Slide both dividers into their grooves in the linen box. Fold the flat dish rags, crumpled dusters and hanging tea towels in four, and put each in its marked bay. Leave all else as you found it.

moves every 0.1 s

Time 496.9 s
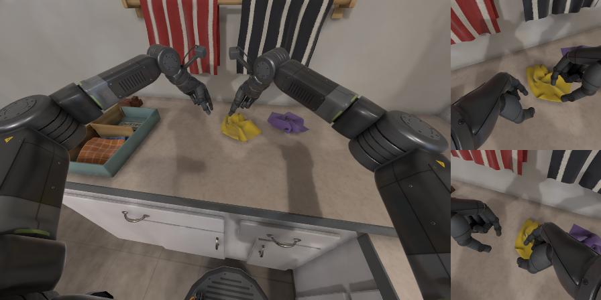C544 R507577381450586491513517598019t515523624i515571625m507544574r490540566l478539559e579551303 L485577384542588479487483402019t515477624i515430625m506456574r490460566l478461559e411547312 E508542

hold
hold
hold
hold
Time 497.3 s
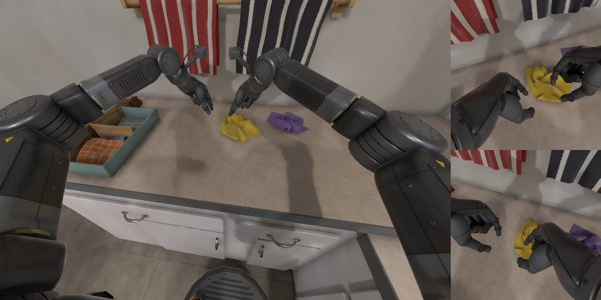C544 R507577381450586491513518598019t515523624i515571625m507544574r490540566l478539559e579551303 L485577384542588479487482402019t515477624i515430625m506456574r490460566l478461559e410547312 E508542

hold
hold
B500504500
B500514500
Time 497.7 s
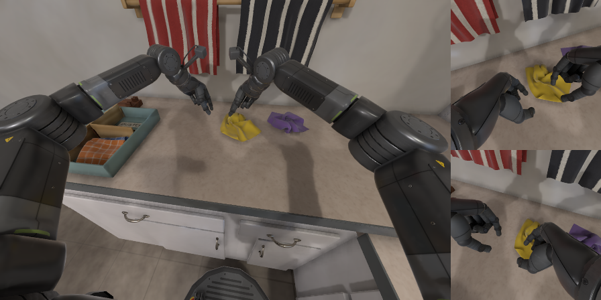C544 R507577381450586491513517598019t515523624i515571625m507544574r490540566l478539559e578551303 L485577384541589479487482402019t515477624i515430625m506456574r490460566l478461559e410547312 E508542

B500529499
B500540498
B501546498
B501544499
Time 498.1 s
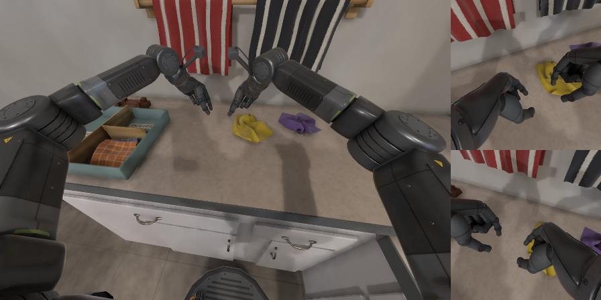C544 R506577381450586491513517598019t515523624i515571625m507544574r490540566l478539559e581551303 L485577385542588479487482402019t515477624i515430625m506456574r490460566l478461559e413547312 E508542

B500536500
B500521500
hold
hold
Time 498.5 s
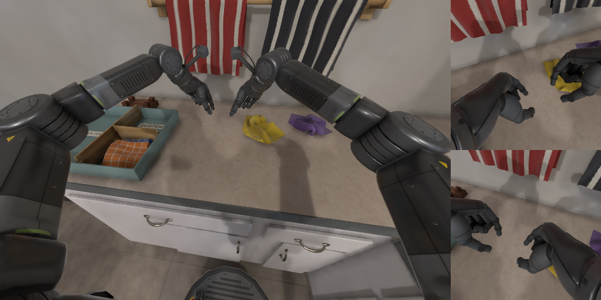C544 R508577381450586491513517598019t515523624i515571625m507544574r490540566l478539559e582551302 L487577384542588479487482402019t515477624i515430625m506456574r490460566l478461559e413547313 E508542

hold
hold
hold
hold
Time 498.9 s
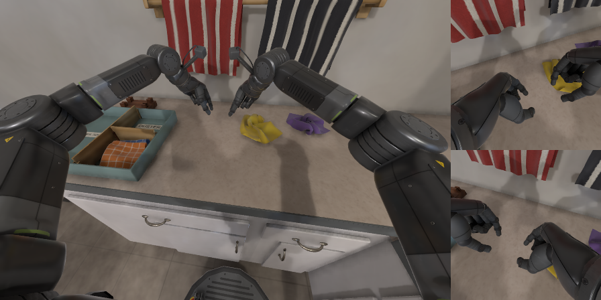C544 R507577381450586491513518598019t515523624i515571625m507544574r490540566l478539559e579551303 L485577384542588479487482402019t515477624i515430625m506456574r490460566l478461559e410547312 E508542

hold
hold
hold
R508499496501499499500 L503499497
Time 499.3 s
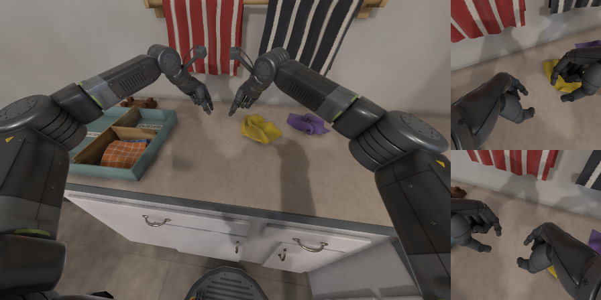C544 R507577381450586491513517598019t515523624i515571625m507544574r490540566l478539559e579551303 L485577384541588479487482402019t515477624i515430625m506456574r490460566l478461559e410547312 E508542

R514499493501497498500t500501500 L504499495501501501500t500498500i500501500
R524499489501495497500i500499500 L507499492502502502500t500499500
R531498486502493496500i500498500 L512499490503504503500t500499500
R538498484502492495500t500505499i500496499r500500499 L516500489504505503500
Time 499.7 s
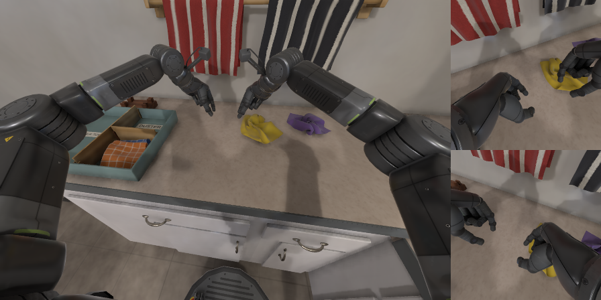C544 R517577377455589490507515599018t515524624i515569625m507544574r490540566l478539559e586552300 L488577382539590480484485402018t515476624i516430625m506456574r490460566l478461559e411547312 E508542

R540498482503491495500t500501500i500499500r501500500 L518501489504505504500t500499500
R541498481503491495500t500503500i500498500 L519502490505506504500t500495499i500505499m500500499r500500499l501500500
R540499481503491495500t501507499i501494499m500500498r500500498l501500498e532501482 L520502491505506504500t500498500i499502500m500501500r501500500
R540499482503490495500t500501500i500499500m499500500r499500500l501500500e530500482 L521502492505507504500t500495499i500505499r500500499
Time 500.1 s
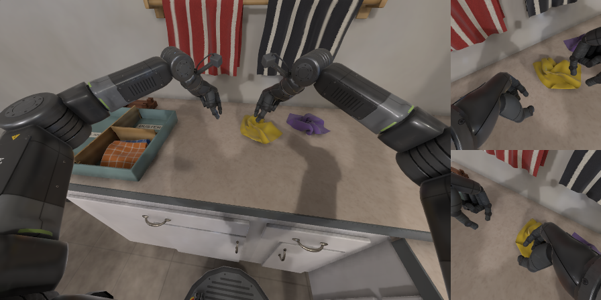C544 R530577372462592489498511599012t515528624i516567625m507544574r491540566l479539559e599553294 L494579379533593482478489403013t515473624i515433625m506456574r490460566l479461559e413547314 E508542

R539499482503490496500t500498500 L522502493505507505500t500501500i500499500m500500501r500500501
R541499481503490496500i499503501r500500501l500500501 L524504494506508506500r499500500
R542497480503490496500m500500501 L527504495507510506500
R543498479503489496500 L531506497508512507500e523496507
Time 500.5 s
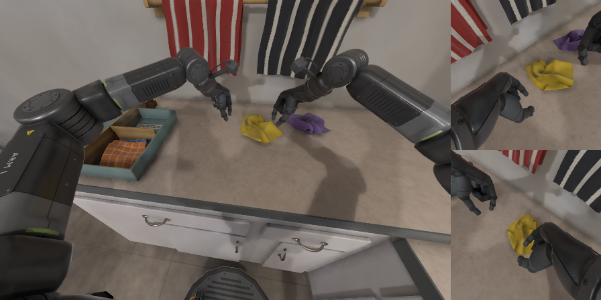C544 R546577364468594489485507599014t515526624i515568625m506544574r490540566l479539559e611554286 L503580377524596487468495405014t515473624i516432625m506457574r490460566l479461559e419546316 E508542

R543499479503489496500 L533508498508513508500
R543499478504489496500 L536508499509514509500
R543499478504489497500 L537510499510514509500r501500500
R541499479504489497500e522502472 L536513500509514509500
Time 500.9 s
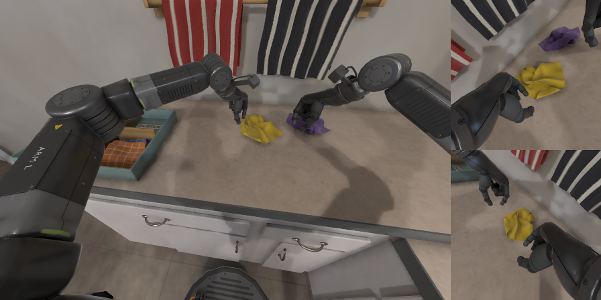C544 R565577356475596490469502595015t515526624i515568626m506543574r490540566l479539559e620557275 L517584378510599496450501413014t515474624i516432625m506457575r490460566l479461559e430545319 E508542

R539499480504489497500 L533515500508512508500
R534498481503489497500 L528517501506510506500
R529499481503489497500 L523519501505507503500
R523498484502490496500 L516523501e516509502
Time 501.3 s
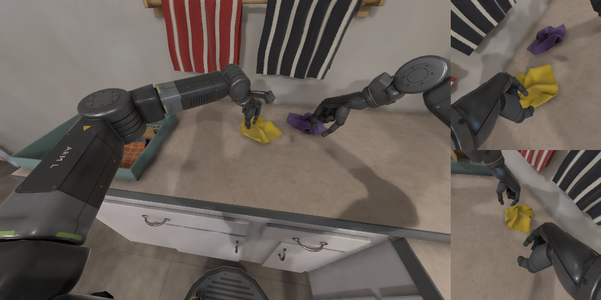C544 R578577349480598491456499590015t515526624i515568626m506543574r490540566l479539559e627557266 L528592379502600502439503421014t515474624i516432625m506457575r491460566l479461559e441547321 E508542

R518499486502491496500 L511528500501501500500
R512498490501493497500 L506527500
R508499493501495498500 L503523500
R503498496500497499500 L502513500
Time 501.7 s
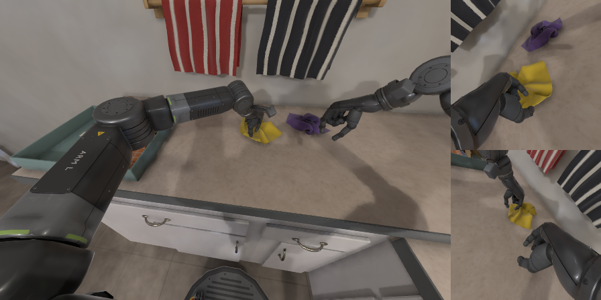C544 R583577346485598491448500585015t515526624i515568626m506543574r490540566l479539559e629558262 L531602379502600503439503421014t515474624i516432625m506457575r491460566l479461559e444552322 E508542

L500505499
hold
hold
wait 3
R497499499 L497499500
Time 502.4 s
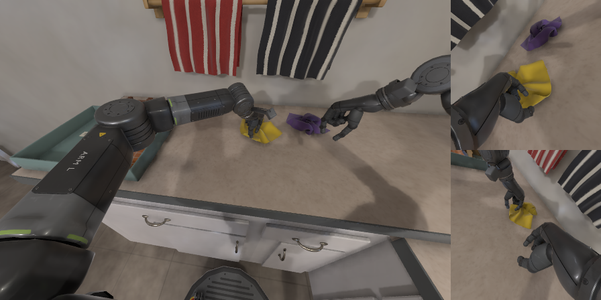C544 R583577345485598491448500585015t515526624i515568626m506543574r490540566l479539559e629558262 L531603379502600503439503421014t515474624i516432625m506457575r491460566l479461559e445553322 E508542

L496499500
hold
hold
hold
L499500498
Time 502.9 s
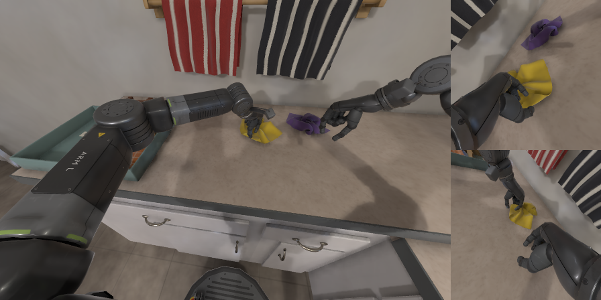C544 R583577345485598491448500585015t515526624i515568626m506543574r490540566l479539559e629558262 L530603379502600503439503421014t515474624i516432625m506457575r491460566l479461559e444553322 E508542

L499503498
L498505498
L498505498
L497504499
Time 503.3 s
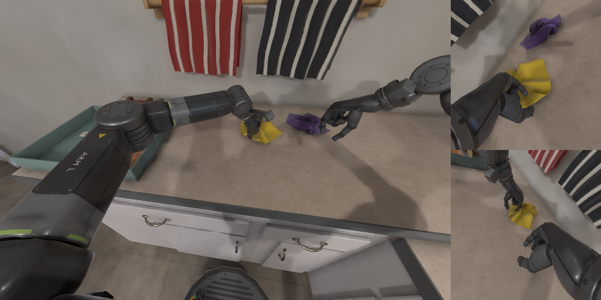C544 R583577345485598491448500585015t515526624i515568626m506543574r490540566l479539559e629558262 L530605379502600503439503421014t515474624i516432625m506457575r491460566l479461559e444554322 E508542

L498504499
L498502499
hold
hold
hold
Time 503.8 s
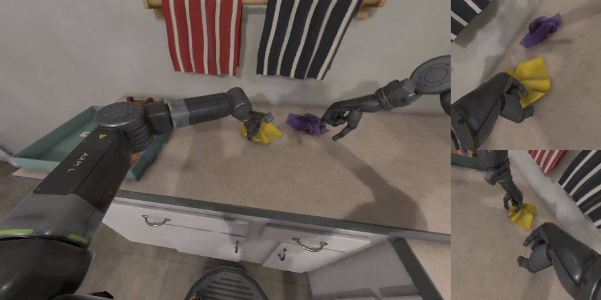C544 R583577345485598491448500585015t515526624i515568626m506543574r490540566l479539559e629558262 L530606379502600503439503421014t515474624i516432625m506457575r491460566l479461559e443555322 E508542

L499499499
L499500499
L499501499
L499501499
L499501499
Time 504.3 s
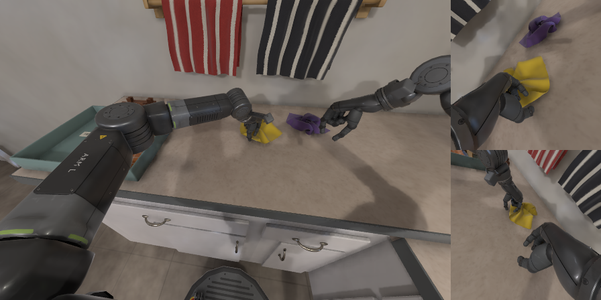C544 R583577345485598491448500585015t515526624i515568626m506543574r490540566l479539559e629558262 L530607379502600503439503421014t515474624i516432625m506457575r491460566l479461559e443555322 E508542

L499501499
L499501499
Lt500495499i500504499m500500499r500500499
Lt500499500i499500500m500500499r499500500
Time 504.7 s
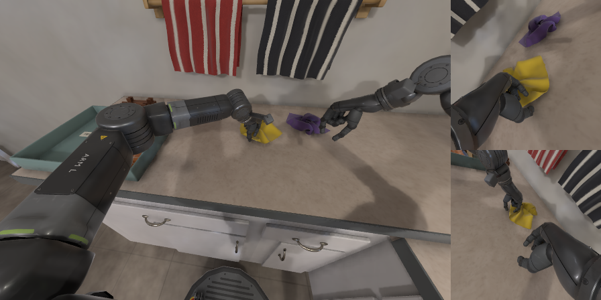C544 R583577345485598491448500585015t515526624i515568626m506543574r490540566l479539559e629558262 L530607379502600503439503421012t515472624i516434625m506457574r491460566l479461559e444555322 E508542

Lt500498500i500502500
Lt501491498i501508498m500500498r500499498l500500498
L498499499t500502500i500499500m500500501r500499500l500501500
L498500499t500494499i500505499m500500499r500500499l500500499
Lt499505502i499496502m500500502r500500501l500500501
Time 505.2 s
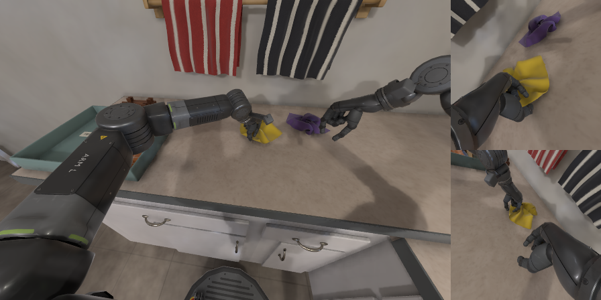C544 R583577345485598491448500585015t515526624i515568626m506543574r490540566l479539559e629558262 L530607379502600503439503421008t515469623i516436624m506457573r490459565l479461559e443556322 E508542

L499501499t500498500i500501500m500500501
L499501499t500504501i500497501r500500501
Lt500499500i500499500
Lt500495499i500504499m500500499r500500499l500500499
Lt501489497i501510497m500500497r500500497l501500497
Lt502483495i502516495
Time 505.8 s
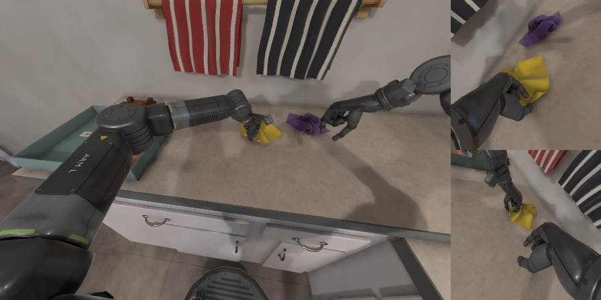C544 R583577345485598491448500585015t515526624i515568626m506543574r490540566l479539559e629558263 L530608379502600503439503421005t515467624i516438624m506457574r490460565l478461559e444556322 E508542

L499501499t502484494i503516494m500500497r500500497
Lt501489496i502511496m500500497r500500497l501500498
Lm500500497l500500498
L499500499i501509497m500500497r500500497l500500498
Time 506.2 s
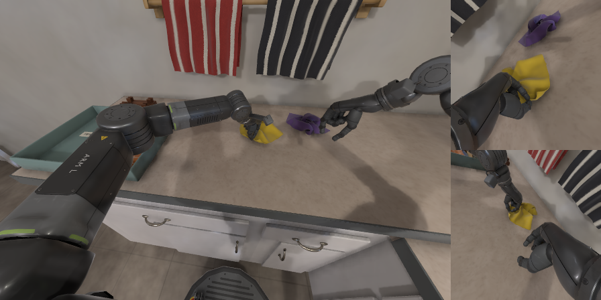C544 R583577345485598491448500585015t515526624i515568626m506543574r490540566l479539559e629558262 L530608379502600503439503421000t516460622i517445622m507457569r490460561l479461555e444556322 E508542

Lt501491497i501508498m500500497r500500497l500500498
Lt500494498i500505499m500500497l500499498
L498501499t500497499i500502500m500500497r500499497l500499498
Lt500498500i500500501m500500497
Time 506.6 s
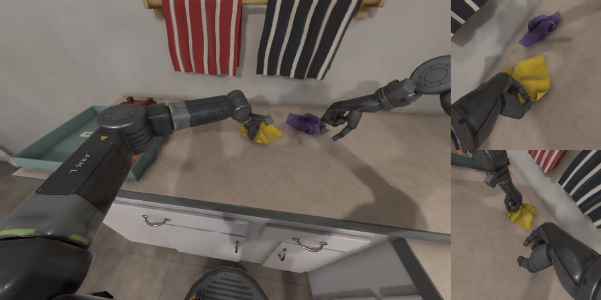C544 R583577345485598491448500585015t515526624i515568626m506543574r490540566l479539559e629558262 L530608379502600503439503421000t516460622i517446623m507456566r490460558l479460553e444556322 E508542

Lt500497500i500501500m500499498l500499499
L499501499i500502499m500499498r499499499l500499499
Lt501490497i501508497m500499499r499498499
Lt501489496i502510497
Lt501485494i502513495
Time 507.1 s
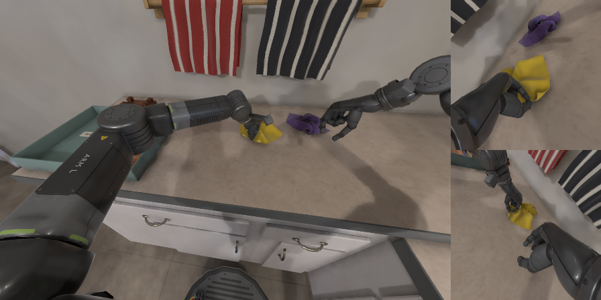C544 R583577346485598491448500585015t515526624i515568626m506543574r490540566l479539559e629558263 L530608379502600503439503421000t516459623i517446623m507455563r490458556l478459551e444556322 E508542

L498500499t502484494i503514494
Li502513494
hold
L499501499t502486494
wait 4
Li503514494
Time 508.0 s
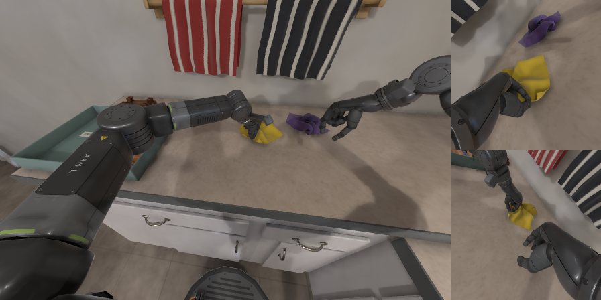C544 R583577345485598491448500585015t515526624i515568626m506543574r490540566l479539559e629558263 L530608379502600503439503421000t515457622i517448623m507455563r490457556l478459551e444556322 E508542

hold
hold
hold
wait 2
L498495496
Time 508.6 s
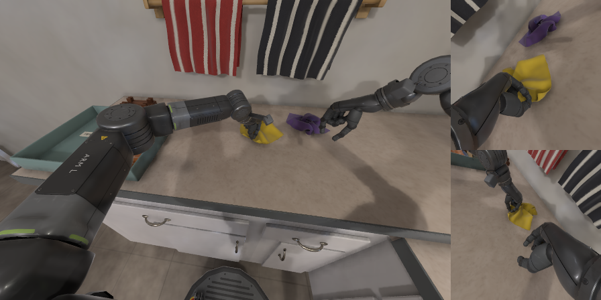C544 R583577345485598491448500585015t515526624i515568626m506543574r490540566l479539559e629558262 L530608379502600503439503421000t516457622i520448624m507455563r490457556l478459551e444556322 E508542

L496488493500499500500
L494483489t502486494i499514493
L492481484
L490486479
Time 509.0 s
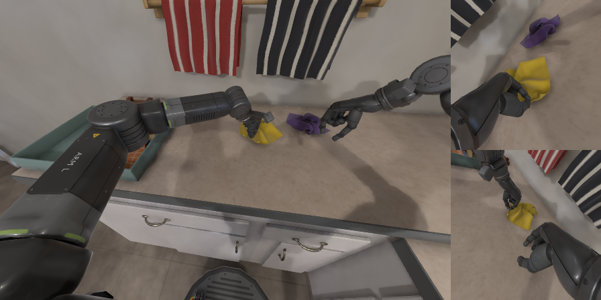C544 R583577345485598491448500585015t515526624i515568626m506543574r490540566l479539559e629558262 L528603375502600503440503420000t513456622i517448623m507455563r490457556l478459551e440553321 E508542

L489491476499501500500t501504502i499496502m499501511r500503510l501502508
L491497482t502501502i500499502
hold
Lt501498501i500503500
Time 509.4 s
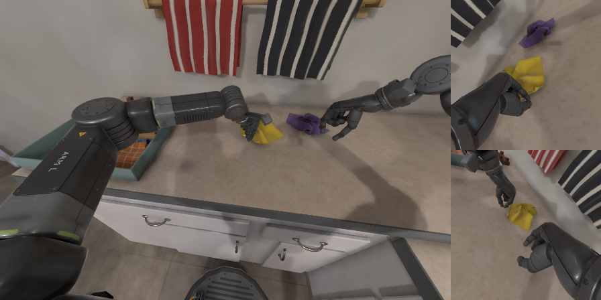C544 R583577345485598491448500585015t515526624i515568626m506543574r490540566l479539559e629558262 L525601369502600502439503421000t514459624i516445626m506457573r490460566l479461559e435552321 E508542

Lt501496499i500505498
L500499500t502489496i502512496m501500497r500499498l500500498
L502499503500498500500t502492497i502509497r500500497l501500497
L506499508499496500500t501496499i501505499l501500498
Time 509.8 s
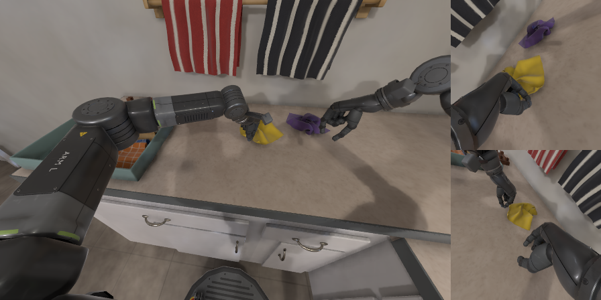C544 R583577345485598491448500585015t515526624i515568626m506543574r490540566l479539559e629558262 L526601370502600502440503420000t514457624i517447625m506456572r490460564l479461558e436552321 E508542

L511500514499492501500t501499499i500501499m500501500r501500500l501500500
L515500518499490501500t500504500i499498500m500500502r500500502l500500502
L515501520499488501500t501508500i499493500m499500503r500500502
L512502520499488501500t500505500i499496500r500500502l500500502
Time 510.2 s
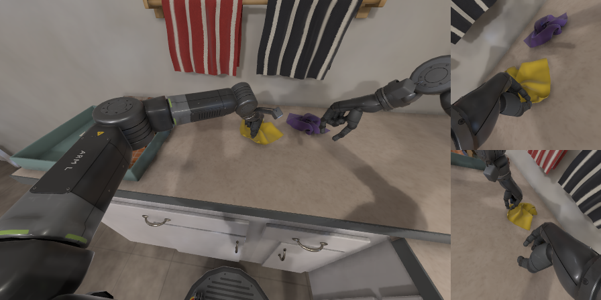C544 R583577345485598491448500585015t515526624i515568626m506543574r490540566l479539559e629558262 L531602376500600500450500413000t515461624i516445625m506457573r490460565l479461558e446552322 E508542

L509506519500487500500t500506500i499494500
L507508517501487500500t500503500
L505509512501489500500
L503506508501492500500
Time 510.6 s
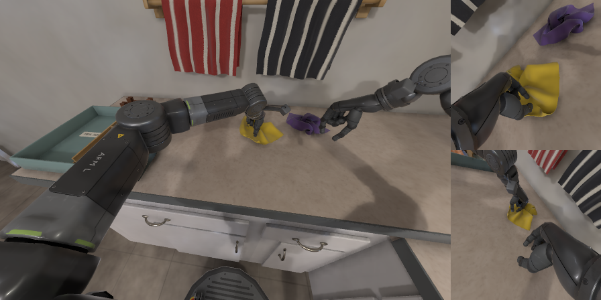C544 R583577345485598491448500585015t515526624i515568626m506543574r490540566l479539559e629558262 L534605383500600500465500406003t515466624i516440625m506456574r490460566l479461559e456554321 E508542

hold
L499500501500498500500
hold
hold
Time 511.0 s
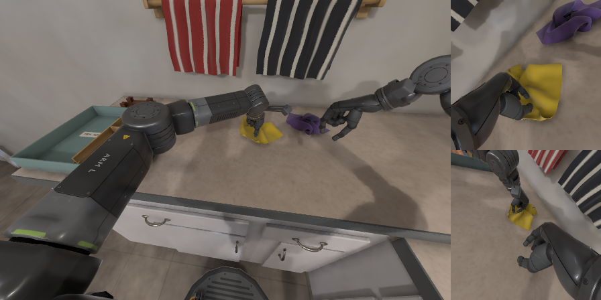C544 R583577345485598491448500585015t515526624i515568626m506543574r490540566l479539559e629558262 L535606384500600500469500405004t515467624i516440625m506456574r490460566l479461559e458554321 E508542

hold
L499500499
hold
L499501499
L499501499
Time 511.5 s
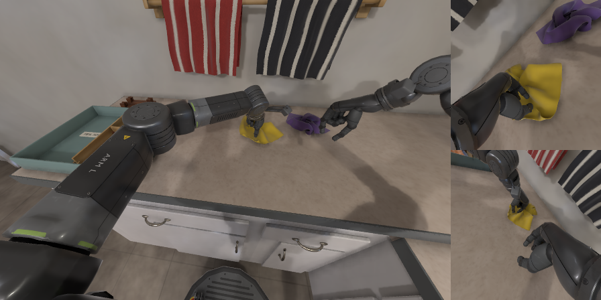C544 R583577345485598491448500585015t515526624i515568626m506543574r490540566l479539559e629558262 L535606384500600500469500405004t515467624i516440625m506456574r490460566l479461559e458555321 E508542

hold
L498501499
L498501499
L498501499
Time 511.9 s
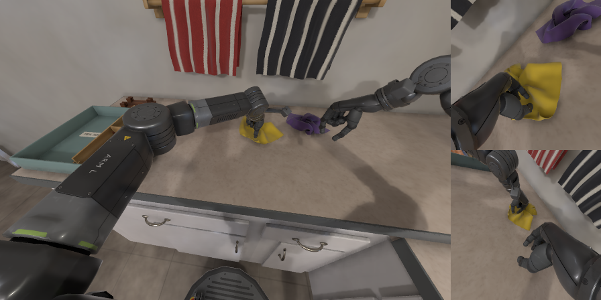C544 R583577345485598491448500585015t515526624i515568626m506543574r490540566l479539559e629558262 L535607384500600500469500405004t515467624i516440625m506456574r490460566l479461559e458555321 E508542

L499500499
hold
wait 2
L498499497
L497500493
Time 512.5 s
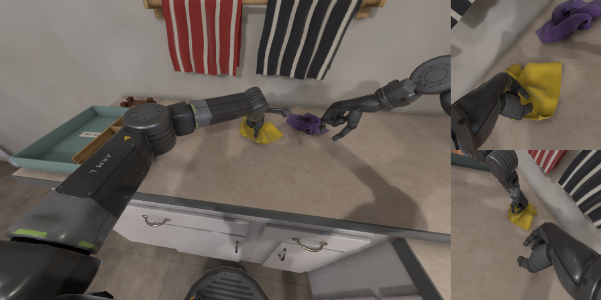C544 R583577345485598491448500585015t515526624i515568626m506543574r490540566l479539559e629558262 L535607384500600500469500405004t515467624i516440625m506456574r490460566l479461559e458555321 E508542

L496500487
L495500481
L494500476t500501501
L492501473
